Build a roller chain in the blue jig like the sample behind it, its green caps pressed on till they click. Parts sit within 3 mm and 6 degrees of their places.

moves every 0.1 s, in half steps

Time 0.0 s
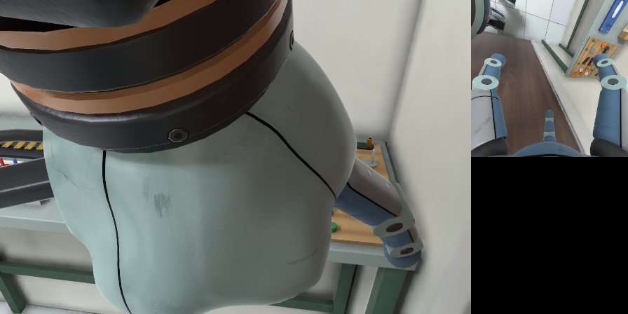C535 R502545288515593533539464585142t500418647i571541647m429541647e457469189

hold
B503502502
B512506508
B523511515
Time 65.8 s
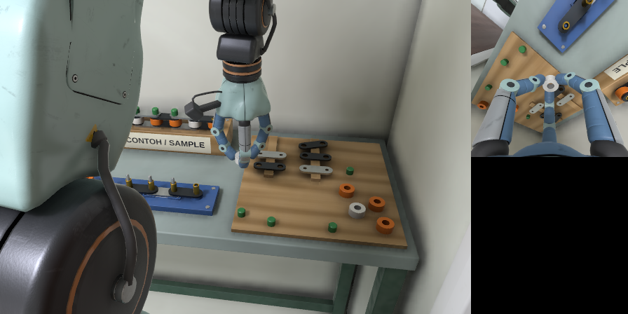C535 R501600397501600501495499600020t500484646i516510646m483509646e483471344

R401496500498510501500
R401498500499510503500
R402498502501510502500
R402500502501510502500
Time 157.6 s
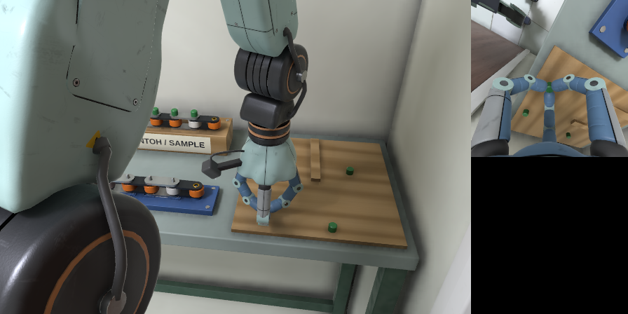C535 R511612375500600500516500599008t500487631i511506632m489506631e490473343

R433454524
R424466527
R418474529
R418480529
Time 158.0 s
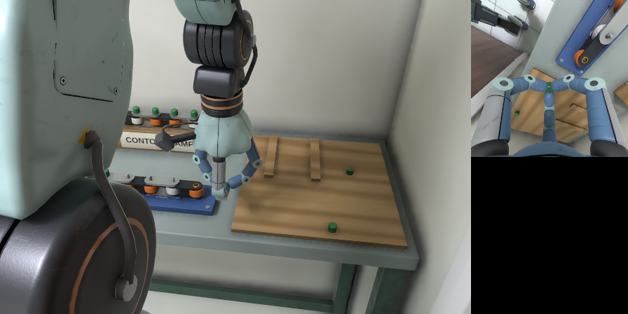C535 R494605381501600500516500599008t500487631i511506632m489506631e480468338

R417486530
R417490530
R414494529
R414498529
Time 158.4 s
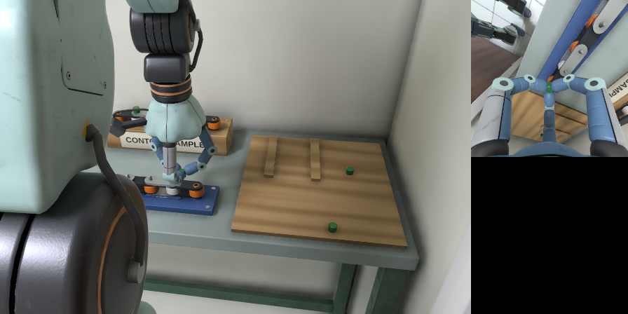C535 R475603387501600500516500599008t500487631i511506632m489506631e473468339

R415502531
R417506530
R418510529
R424516527
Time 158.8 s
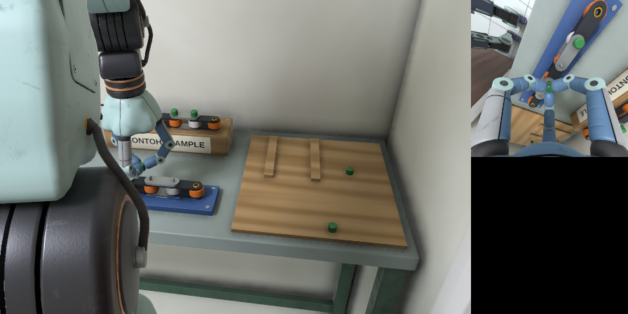C535 R457604394500600500516500599008t500487631i511506632m489506631e465470344

R446518517
R473516509
R493508504
hold
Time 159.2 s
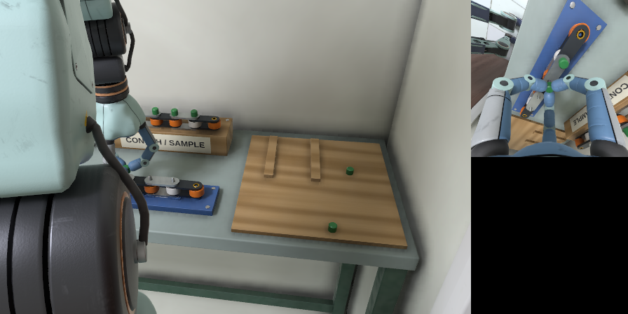C535 R451607396500600500516500599008t500487631i511506632m489506631e462473348

R500500500
hold
hold
R502504499
R502506499
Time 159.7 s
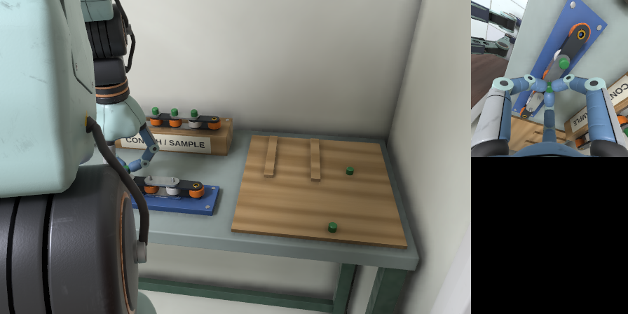C535 R451608396500600500516500599008t500487631i511506632m489506631e462473348

R500506500
R500508500
R500510500
R500508500t500505496i492495494m508495494
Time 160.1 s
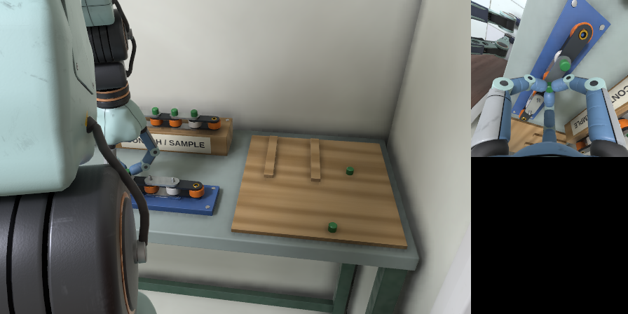C535 R451609396500600500516500599008t500487631i511506632m489506631e462474349

R500506500t500502499i497498498m503498498
R500502500t500499500i501500500m499500500
Rt500497500i503502500m497502500
Rt500496500i503502500m497502500
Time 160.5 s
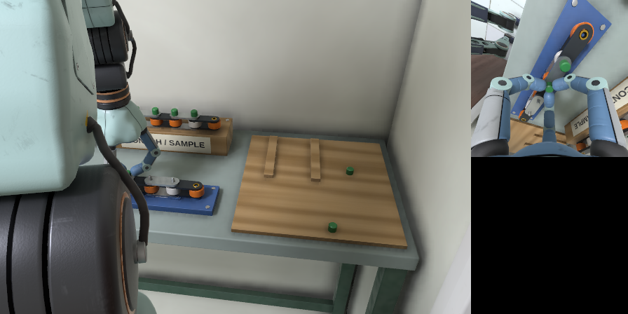C535 R451610396500600500516500599013t500485632i513507632m487507632e462474350

hold
Ri502501500m498501500
Ri502501500m498501500
R502498499t500497501i503502501m497502501
R508486498m497502501
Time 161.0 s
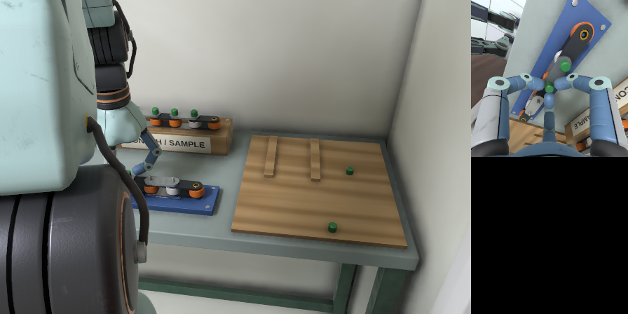C535 R451610396500600500516500599020t500482632i516509632m484509632e462474350

R521474493
R554474483i501501500
R586480475
R598488471
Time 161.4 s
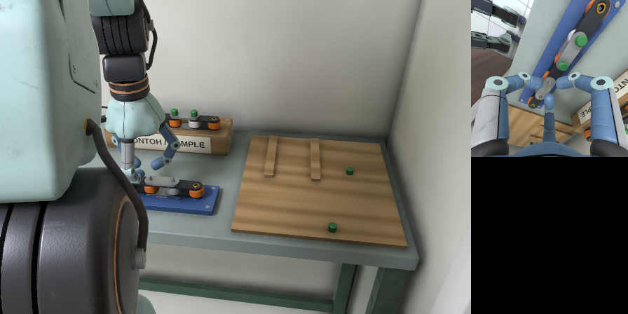C535 R463605393499600501516500599024t500480632i517510633m482510633e467470344

R598492471
R600496470
R600498470
R600500470
